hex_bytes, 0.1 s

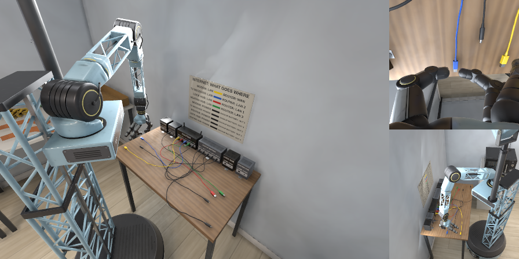R -371 817 1154, -3 100 -4, -71 -5 -71, 18, tips 0 -22 158, 30 125 157, 0 20 160, -30 125 157. Base. Camera 881, 3 55 83, 100 -5 0

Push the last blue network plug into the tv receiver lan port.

7F780B8008058057EDE0C800800800800800800800800800800800800800800800
